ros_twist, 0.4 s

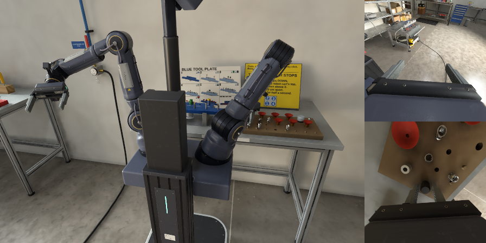R 402 -305 24, 0 0 -100, -81 -59 0, 36. L -169 475 297, -86 -32 -41, -35 94 0, 110. Base. Camera -784 -235 608, 86 24 -46, 24 -97 -4

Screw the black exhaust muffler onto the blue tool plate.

right_twist: {linear: {x: 0.000, y: -0.002, z: -0.001}, angular: {x: 0.00, y: 0.00, z: 0.00}}
right_gripper: {position: 0.000}
left_twist: {linear: {x: 0.000, y: 0.000, z: 0.000}, angular: {x: 0.00, y: 0.00, z: 0.00}}
left_gripper: {position: 0.110}
cmd_vel: {linear: {x: 0.000, y: 0.000}, angular: {z: 0.000}}
